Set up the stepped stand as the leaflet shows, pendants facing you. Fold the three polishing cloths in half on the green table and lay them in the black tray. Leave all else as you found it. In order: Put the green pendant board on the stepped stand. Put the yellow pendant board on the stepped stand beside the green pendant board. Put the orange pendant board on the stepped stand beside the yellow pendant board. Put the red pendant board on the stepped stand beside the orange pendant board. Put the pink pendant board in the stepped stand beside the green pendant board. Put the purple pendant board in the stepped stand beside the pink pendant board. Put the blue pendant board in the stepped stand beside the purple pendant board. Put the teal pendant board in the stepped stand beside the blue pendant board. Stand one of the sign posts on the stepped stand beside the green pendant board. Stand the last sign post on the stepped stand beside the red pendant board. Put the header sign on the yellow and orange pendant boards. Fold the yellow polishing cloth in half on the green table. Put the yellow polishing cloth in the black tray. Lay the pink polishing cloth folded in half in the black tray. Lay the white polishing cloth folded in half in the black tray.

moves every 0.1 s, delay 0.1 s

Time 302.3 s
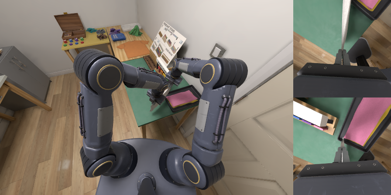C555 R548649380493599511573512433003e556550307 L513649342491599509573512433002e471540299 E505555

R532499504505511502500 L520499519504511503500
R533499506506511501500 L522499522504511503500
R532499508506511501500 L521500524504511503500
R532499509506511501500 L521500523504511503500
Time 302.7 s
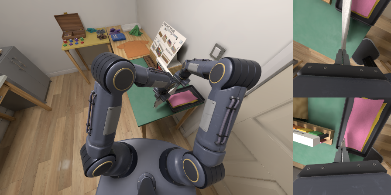C555 R560649382493598519562519424003e562549305 L520649350488598515562519424002e478544302 E505555

R532499509505511501500 L521500523505511503500
R531500510505511500500 L521500523505510502500
R529500511505509500500 L520500523504509502500
R526500512504507500500 L520500523503507501500
